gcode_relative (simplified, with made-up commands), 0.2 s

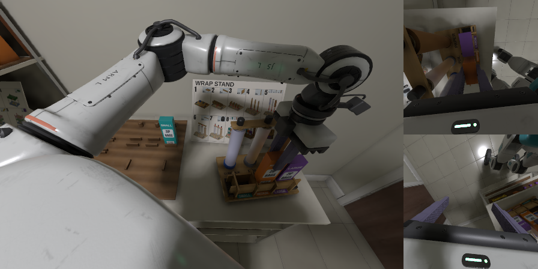R 340 -390 311, 0 0 -100, 0 100 0, 128. L 449 -8 186, 0 0 -100, -77 -64 0, 30. Base. Head 34 45. Camera 137 45 525, 59 39 -71, 56 -83 0

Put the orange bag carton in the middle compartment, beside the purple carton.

T2 G91 G1 X0.0 Y0.2 Z-14.3 A0.0 B0.0 C0.0 S29.2
